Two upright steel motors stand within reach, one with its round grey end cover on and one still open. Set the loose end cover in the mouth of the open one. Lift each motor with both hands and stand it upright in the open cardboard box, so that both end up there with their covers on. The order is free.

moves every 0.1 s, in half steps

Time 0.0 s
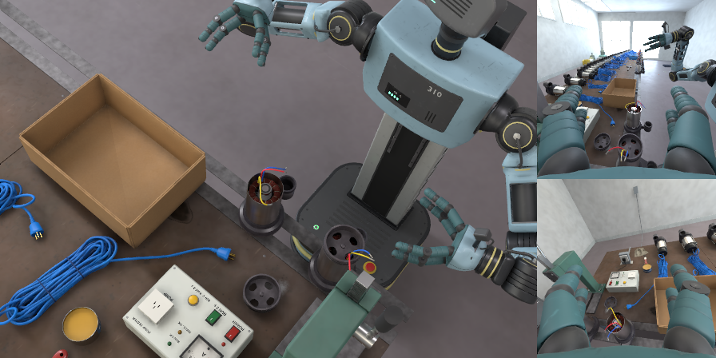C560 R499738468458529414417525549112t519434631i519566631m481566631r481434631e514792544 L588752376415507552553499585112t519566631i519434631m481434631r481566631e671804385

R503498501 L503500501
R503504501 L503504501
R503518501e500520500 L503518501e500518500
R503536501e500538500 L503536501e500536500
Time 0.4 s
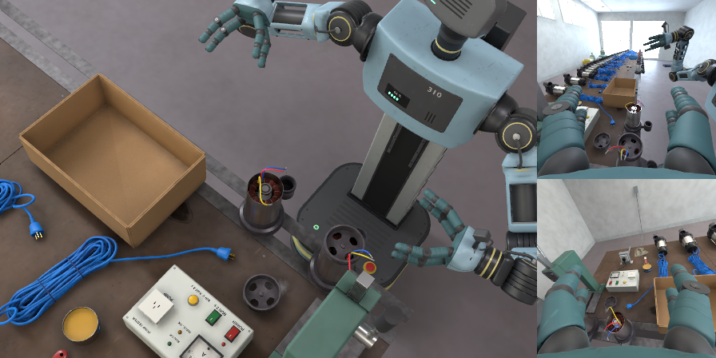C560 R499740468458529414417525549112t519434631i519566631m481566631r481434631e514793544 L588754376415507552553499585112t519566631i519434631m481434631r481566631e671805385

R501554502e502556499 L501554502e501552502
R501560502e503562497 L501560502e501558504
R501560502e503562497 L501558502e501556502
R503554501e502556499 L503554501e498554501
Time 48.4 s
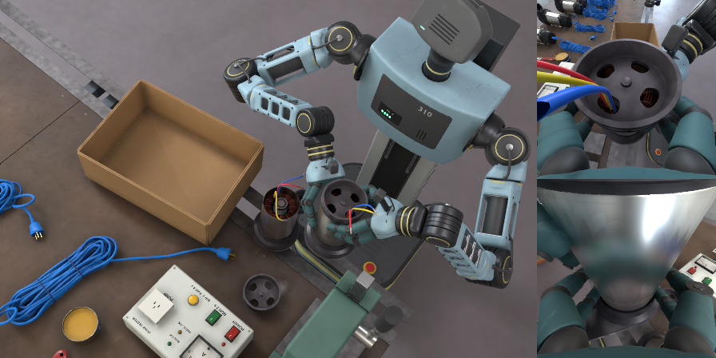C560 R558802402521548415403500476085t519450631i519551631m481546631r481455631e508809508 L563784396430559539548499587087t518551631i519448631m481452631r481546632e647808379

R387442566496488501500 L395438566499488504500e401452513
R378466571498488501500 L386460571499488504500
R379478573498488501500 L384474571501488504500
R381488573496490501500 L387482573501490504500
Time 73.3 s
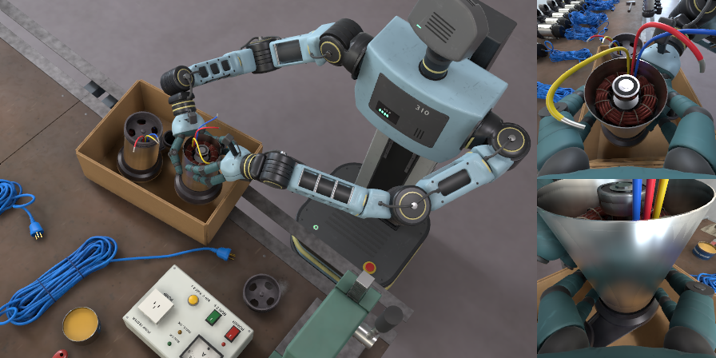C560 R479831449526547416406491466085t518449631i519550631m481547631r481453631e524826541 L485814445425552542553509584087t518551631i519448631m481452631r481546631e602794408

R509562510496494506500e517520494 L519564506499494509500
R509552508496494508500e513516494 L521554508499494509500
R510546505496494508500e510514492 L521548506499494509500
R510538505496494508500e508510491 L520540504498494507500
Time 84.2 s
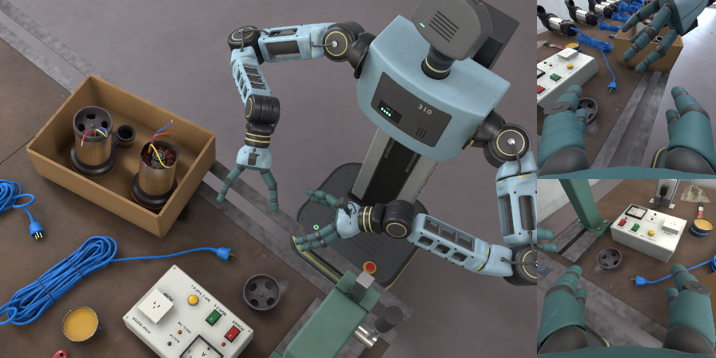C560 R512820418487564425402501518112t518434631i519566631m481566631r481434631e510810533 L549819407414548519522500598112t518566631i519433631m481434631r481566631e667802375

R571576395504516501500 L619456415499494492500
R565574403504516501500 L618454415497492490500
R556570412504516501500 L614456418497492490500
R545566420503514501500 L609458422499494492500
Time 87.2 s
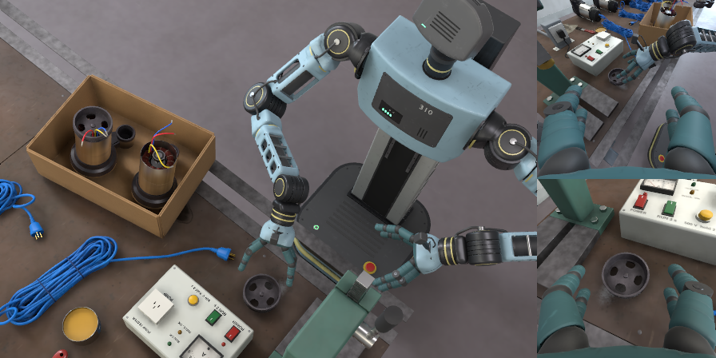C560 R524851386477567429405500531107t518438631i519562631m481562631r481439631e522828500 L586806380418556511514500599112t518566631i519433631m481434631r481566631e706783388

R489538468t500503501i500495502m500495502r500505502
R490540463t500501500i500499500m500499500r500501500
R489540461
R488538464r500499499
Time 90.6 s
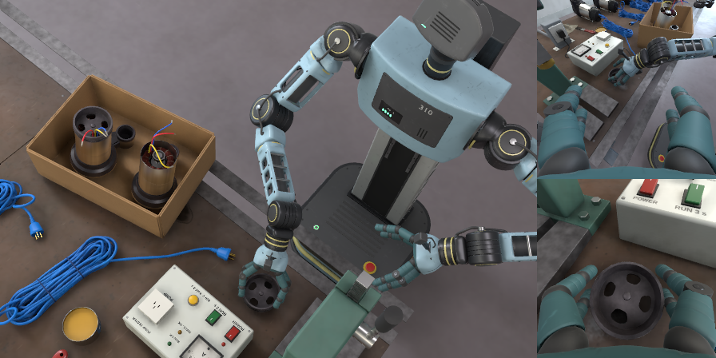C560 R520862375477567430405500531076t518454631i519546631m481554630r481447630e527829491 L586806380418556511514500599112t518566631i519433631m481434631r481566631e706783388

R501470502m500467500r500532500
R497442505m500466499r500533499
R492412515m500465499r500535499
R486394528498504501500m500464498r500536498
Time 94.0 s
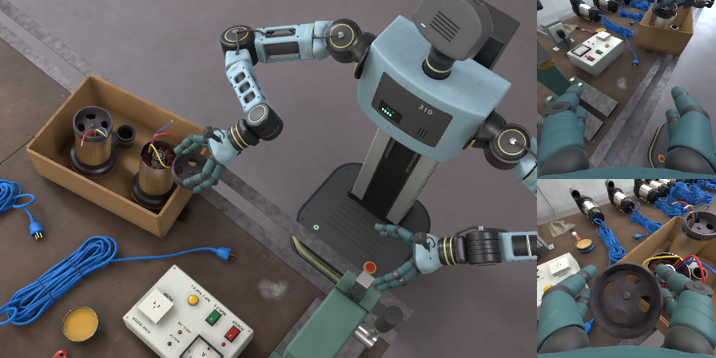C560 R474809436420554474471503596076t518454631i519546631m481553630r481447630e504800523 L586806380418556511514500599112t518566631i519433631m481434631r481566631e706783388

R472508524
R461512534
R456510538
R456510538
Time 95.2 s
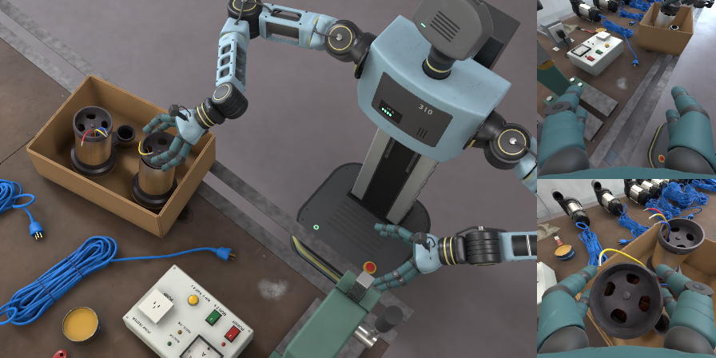C560 R453812453420554473471504596076t518454631i519546631m481553630r481446630e508791543 L586806380418556511514500599112t518566631i519433631m481434631r481566631e706783388

R476500523
R486504515
R496506506
R512504492
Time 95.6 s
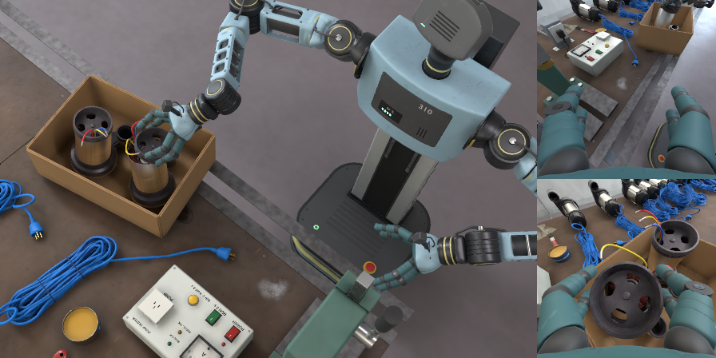C560 R449813456420554474471504596076t518454631i519546631m481553630r481447630e509790546 L585806380418556511514500599112t518566631i519433631m481434631r481566631e706783388

R524502482
R524502482
R513504489
hold
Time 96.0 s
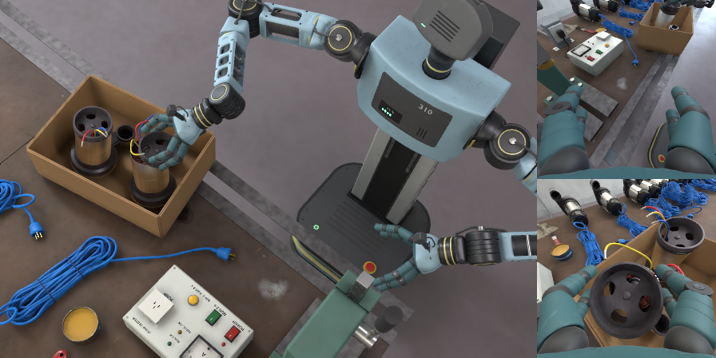C560 R452814453420554474471504596076t518454631i519546631m481553630r481447630e508792543 L586806380418556511514500599112t518566631i519433631m481434631r481566631e706783388

hold
hold
R501502502
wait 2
R501496502
R501488502
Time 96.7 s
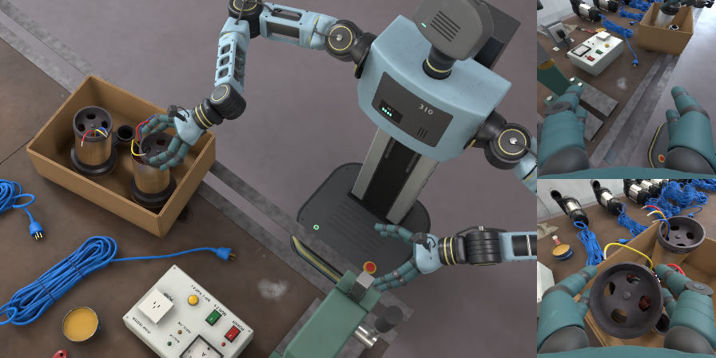C560 R453814453420554474471504596076t518454631i519546631m481553630r481447630e508792543 L586806380418556511514500599112t518566631i519433631m481434631r481566631e706783388

R501482502
R501480502
R503484501
hold
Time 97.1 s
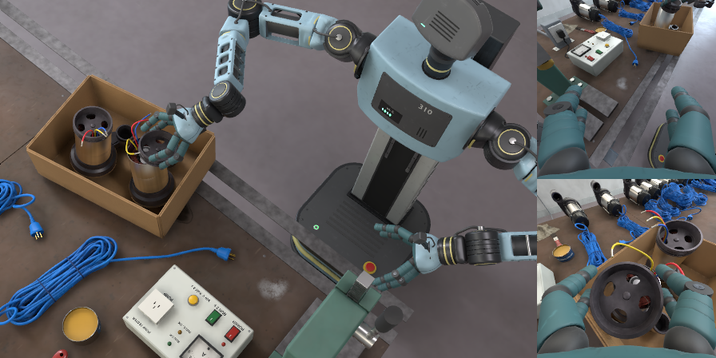C560 R452812453420554474471504596076t518454631i519546631m481553630r481447630e508791543 L585806380418556511514500599112t518566631i519433631m481434631r481566631e706783388

hold
hold
hold
hold
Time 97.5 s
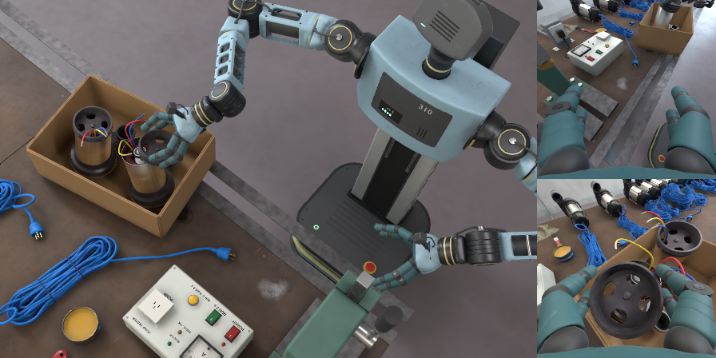C560 R452811453420554474471504596076t518454631i519546631m481553630r481447630e508791543 L585806380418556511514500599112t518566631i519433631m481434631r481566631e706783388

hold
hold
hold
hold
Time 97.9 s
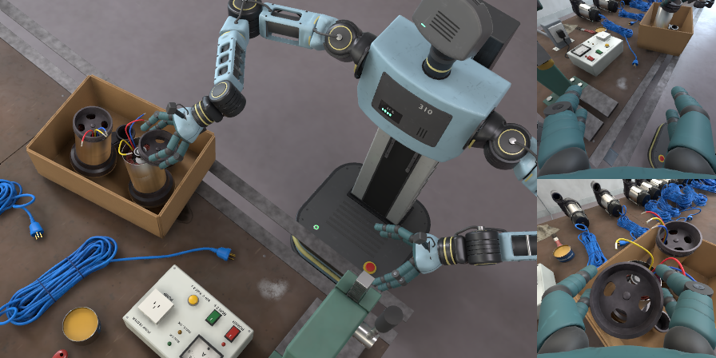C560 R452811453420554474471504596076t518454631i519546631m481553630r481447630e508791543 L585806380418556511514500599112t518566631i519433631m481434631r481566631e706783388

hold
hold
hold
hold
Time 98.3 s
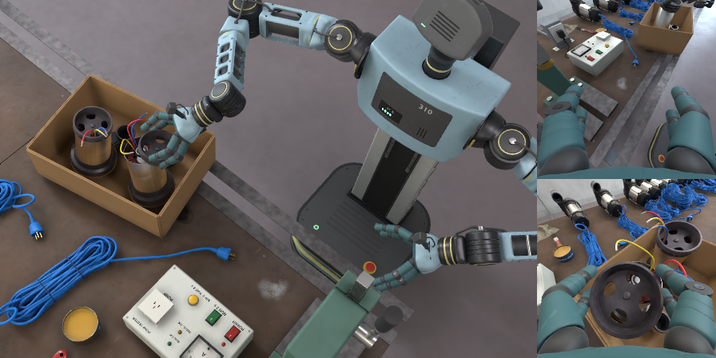C560 R452811453420554474471504596076t518454631i519546631m481553630r481447630e508791543 L585806380418556511514500599112t518566631i519433631m481434631r481566631e706783388

hold
hold
hold
hold
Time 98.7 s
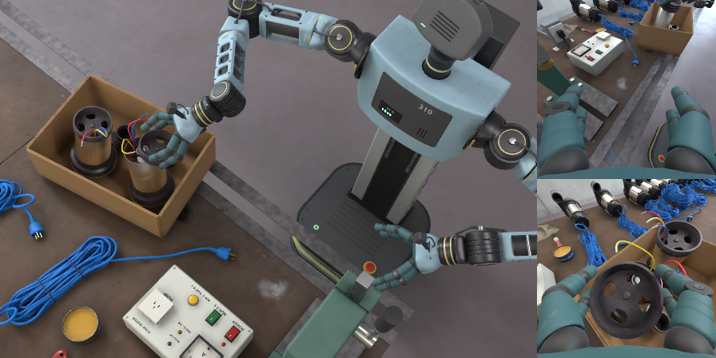C560 R452811453420554474471504596076t518454631i519546631m481553630r481447630e508791543 L585806380418556511514500599112t518566631i519433631m481434631r481566631e706783388

R484498503498498488500
R467498502494496475500
R453496505491496465500
R452496507488496464500
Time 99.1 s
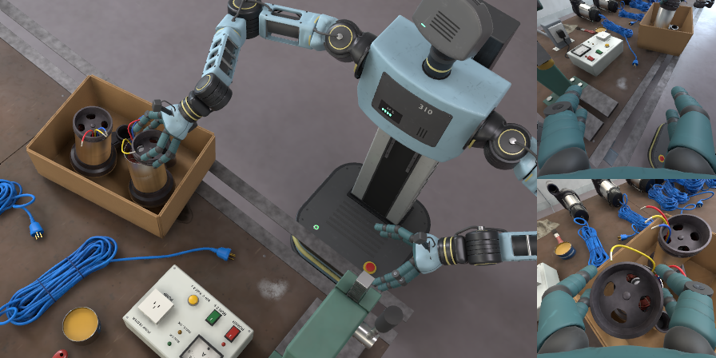C560 R447812454429564471470511595076t518454631i519546631m481553630r481447630e507791542 L585806380418556511514500599112t518566631i519433631m481434631r481566631e706783388

R456498514491496473500
R461502521
R464506526
R469508527
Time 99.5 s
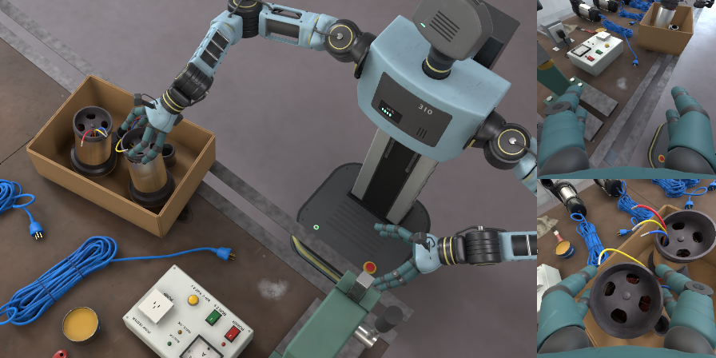C560 R441813456435569467470516594076t518454631i519546631m481553630r481447630e507790543 L585806380418556511514500599112t518566631i519433631m481434631r481566631e706783388

R475508525
R480508521
R487508513
R497508505
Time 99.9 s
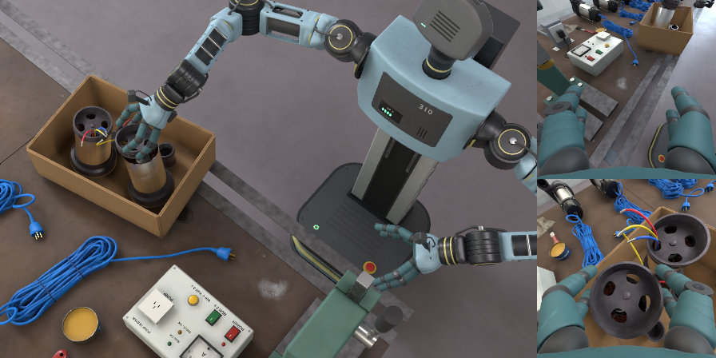C560 R436814460435569467470516594076t518454631i519546631m481553630r481447630e508789544 L585806380418556511514500599112t518566631i519433631m481434631r481566631e706783388

R510502492
R522496484
R522498482
R515504489
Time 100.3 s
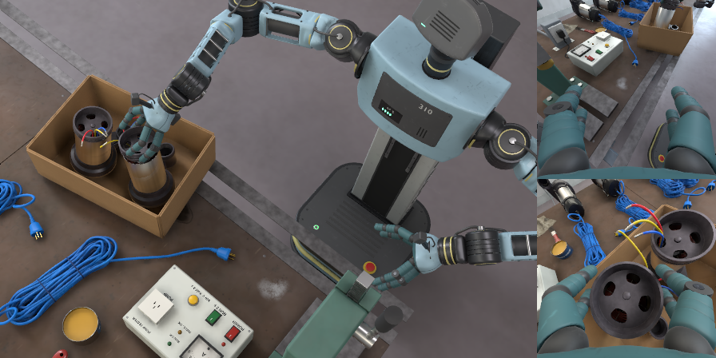C560 R439814457435569468470516594076t518454631i519546631m481553630r481447630e508790543 L585806380418556511514500599112t518566631i519433631m481434631r481566631e706783388

hold
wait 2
R501502502
hold
hold
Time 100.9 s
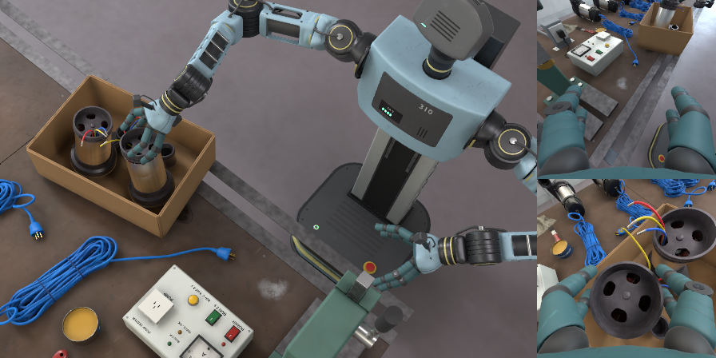C560 R440815457435569468470516594076t518454631i519546631m481553630r481447630e508790543 L586806380418556511514500599112t518566631i519433631m481434631r481566631e706783388

Rt500487500i500513500m500462501r500538501
Rt500480500i500520500m500471507r500529507
Ri500518500m500474508r500526508
Rm500477507r500523507
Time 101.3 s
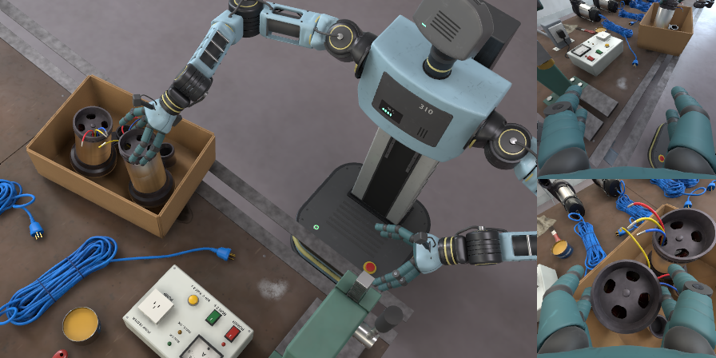C560 R440814457435569468470516594112t518435631i519564631m481554635r481444635e508790543 L586806380418556511514500599112t518566631i519433631m481434631r481566631e706783388

Rm500480505r500522505
Rm500481504r500521504
Rm500483503r500520504
Rm500485503r500518503
Rm500487502r500516503
Rm500489501r500514502
Rm500490501r500512502
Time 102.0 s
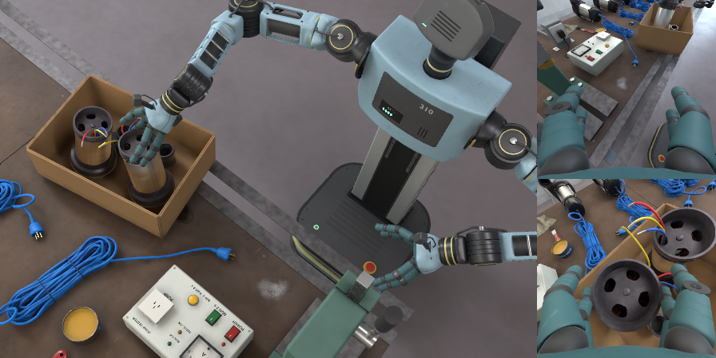C560 R440814457435569468470516594112t518434631i519566631m481556635r481443635e507790543 L586806380418556511514500599112t518566631i519433631m481434631r481566631e705783388

Rm500493501r500510501
Rm500495501r500508501
Rm500497500r500506501
Rm500498500r500504501
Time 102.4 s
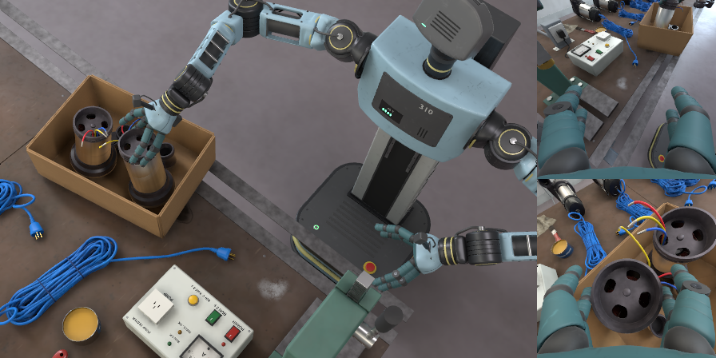C560 R440815457435569468470516594112t518434631i519566631m481556634r481443634e508790543 L586806380418556511514500599112t518566631i519433631m481434631r481566631e706783388

Rm500500499r500502500
Rm500502499r500501500
Rm500504499r500499500
Rm500506498r500498499
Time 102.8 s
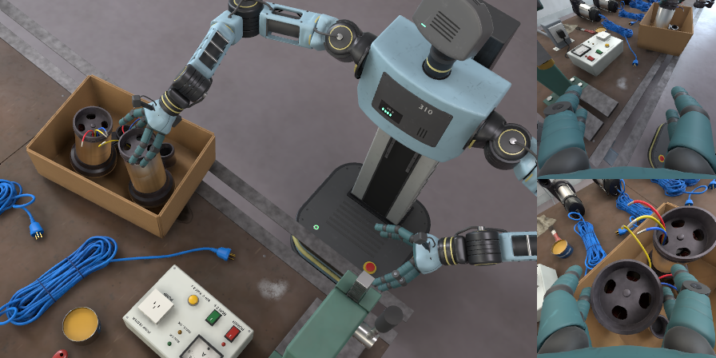C560 R440815457435569468470516594112t518434631i519566631m481558633r481441634e508790543 L586806380418556511514500599112t518566631i519433631m481434631r481566631e706783388

Rm500507498r500497499
Rm500506498r500497499
Rr500497499
Rr500497499
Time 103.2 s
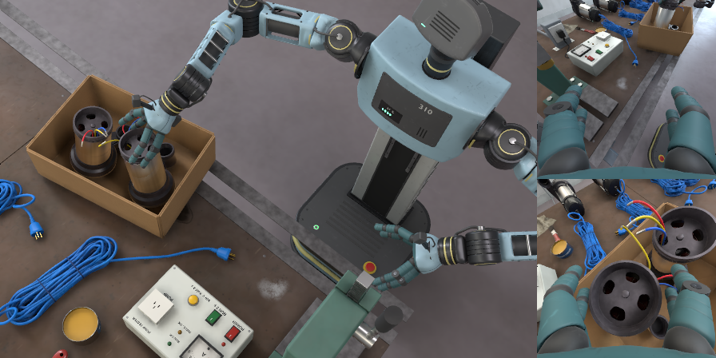C560 R439815457435569468470516594112t518434631i519566631m481565631r481437632e508790543 L585806380418556511514500599112t518566631i519433631m481434631r481566631e706783388

Rr500497499
hold
hold
hold
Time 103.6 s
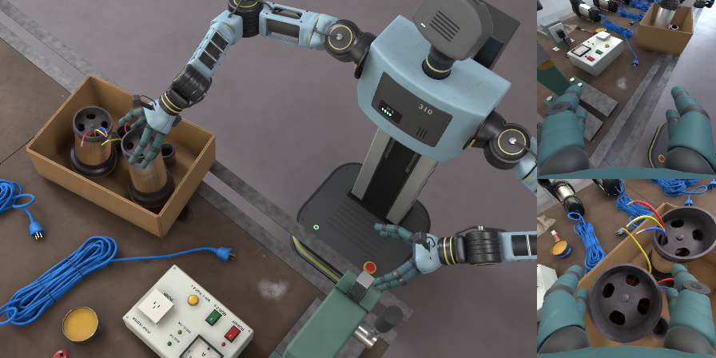C560 R439815457435569468470516594112t518434631i519566631m481565631r481435631e508790543 L585806380418556511514500599112t518566631i519433631m481434631r481566631e706783388

R503494501
R510478505
R520456510
R530428515
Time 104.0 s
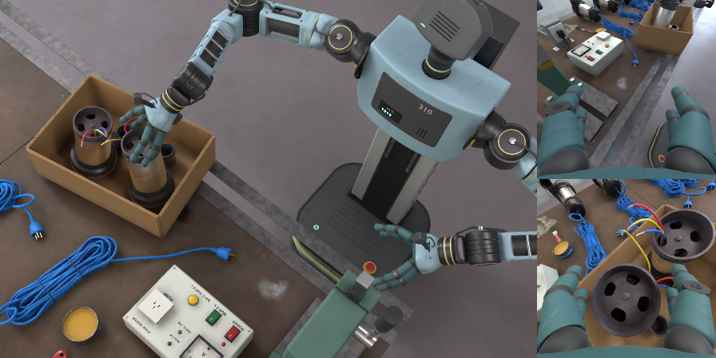C560 R441812458435569467470516594112t518434631i519566631m481565631r481435631e508789544 L585806380418556511514500599112t518566631i519433631m481434631r481566631e706783388

R538408519
R540398520
R538398519
R531408517
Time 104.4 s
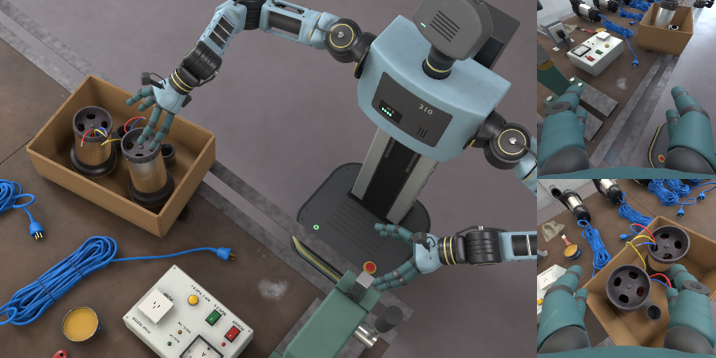C560 R447796461435569467470516594112t518434631i519566631m481566631r481435631e508786545 L585806380418556511514500599112t518566631i519433631m481434631r481566631e706783388

R525420513
R520438510
R515454508
R510472505
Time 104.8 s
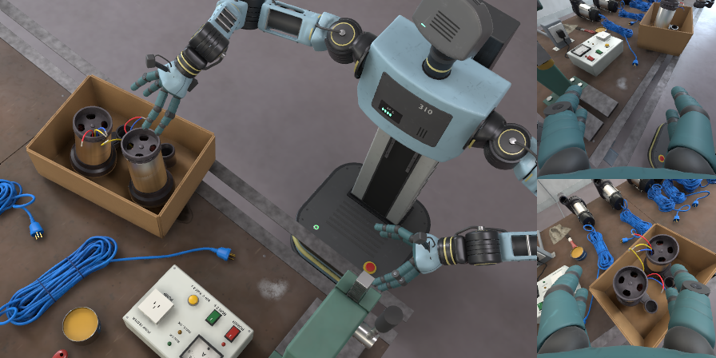C560 R450785462435569467470516594112t518434631i519566631m481566631r481435631e507785544 L585806380418556511514500599112t518566631i519433631m481434631r481566631e706783388

hold
hold
hold
hold
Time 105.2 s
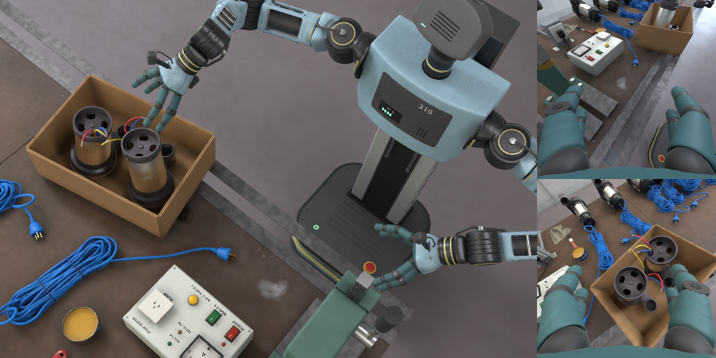C560 R451783463435569467470516594112t518434631i519566631m481566631r481435631e507784543 L585806380418556511514500599112t518566631i519433631m481434631r481566631e706783388

hold
hold
hold
hold
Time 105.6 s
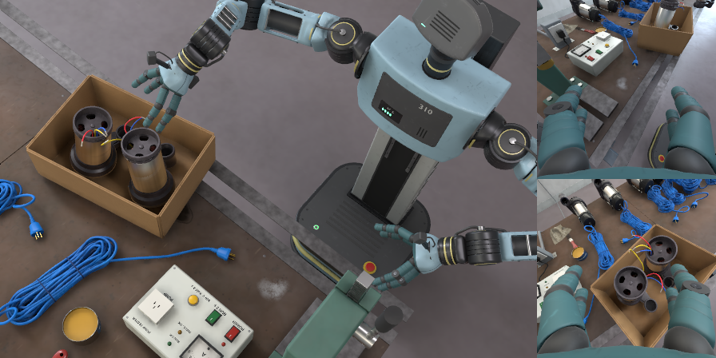C560 R451783463435569467470516594112t518434631i519566631m481566631r481435631e507785543 L585806380418556511514500599112t518566631i519433631m481434631r481566631e706783388

hold
hold
hold
hold
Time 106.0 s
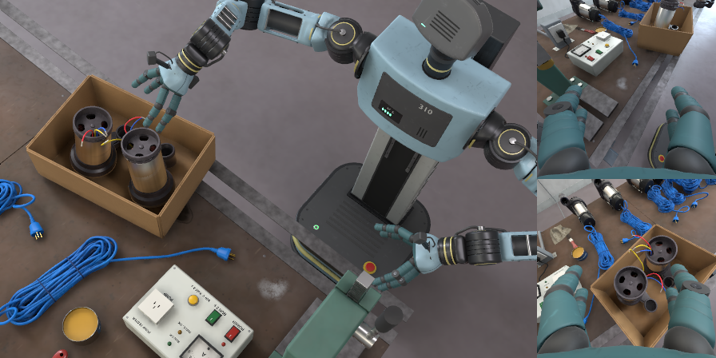C560 R451783463435569467470516594112t518434631i519566631m481566631r481435631e507785543 L585806380418556511514500599112t518566631i519433631m481434631r481566631e706783388

done
